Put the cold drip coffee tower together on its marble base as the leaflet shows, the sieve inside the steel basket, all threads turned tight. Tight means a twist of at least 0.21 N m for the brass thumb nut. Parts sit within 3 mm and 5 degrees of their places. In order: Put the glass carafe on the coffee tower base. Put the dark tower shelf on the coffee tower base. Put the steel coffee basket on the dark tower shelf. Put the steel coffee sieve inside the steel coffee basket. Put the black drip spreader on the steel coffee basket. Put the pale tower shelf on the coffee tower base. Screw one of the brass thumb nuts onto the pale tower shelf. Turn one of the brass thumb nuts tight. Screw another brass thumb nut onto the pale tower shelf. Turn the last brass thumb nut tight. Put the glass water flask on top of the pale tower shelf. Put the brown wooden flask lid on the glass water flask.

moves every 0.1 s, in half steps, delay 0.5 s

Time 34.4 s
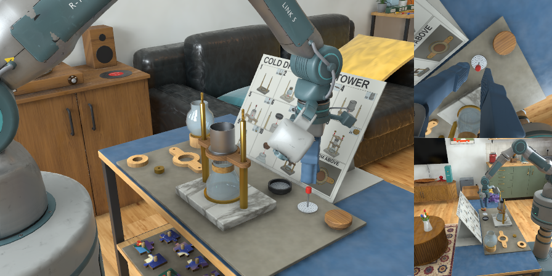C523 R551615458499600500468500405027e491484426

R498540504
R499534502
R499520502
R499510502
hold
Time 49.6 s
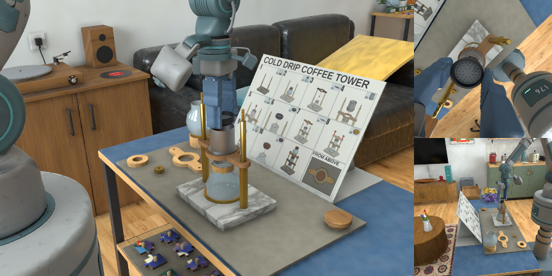C523 R501584464497600495452494412056e453454420

R498504499
R500508500503500499500
R501508498
R499508497
R498508499
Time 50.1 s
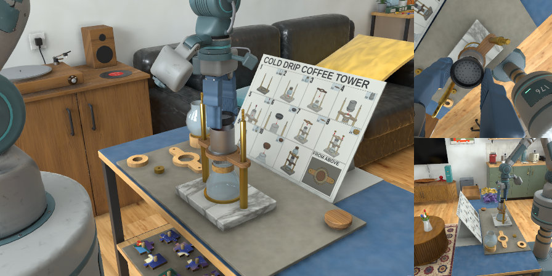C523 R501584463496600496452495412056e453454420

R498508499
R499506497
R499504497
hold
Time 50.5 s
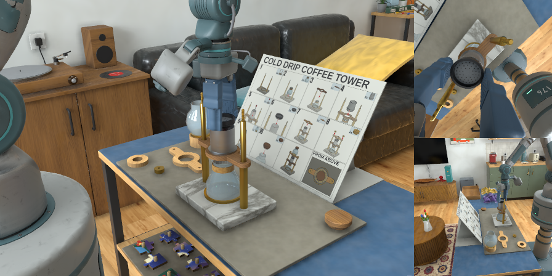C523 R501586464497600497452496412056e453454420

hold
R500500500500500500510
hold
hold
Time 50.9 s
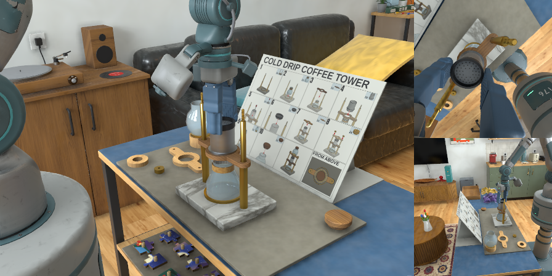C523 R501588464497600497452496412056e454455421

hold
R497490497
R496478494
R492462499
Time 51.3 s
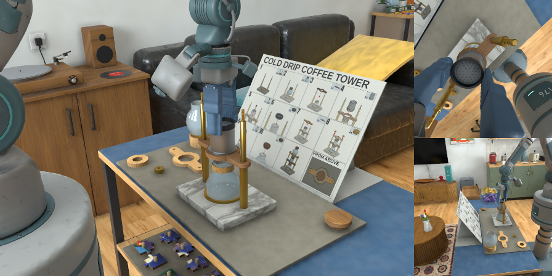C523 R501588464497600497452495412067e455455421

R486446507
R472450532500500500523
R450470558
R436500577499500502500
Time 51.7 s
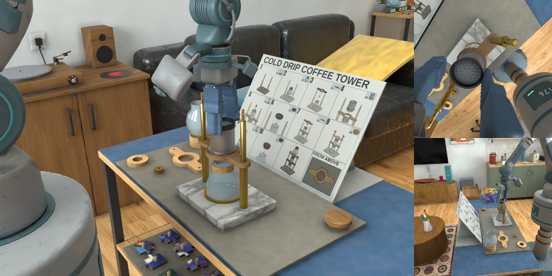C523 R501587464497600497452496412066e454455421

R433522585497500503500
R440540583497500503500
R445552581497500503500
R451562577496500505500
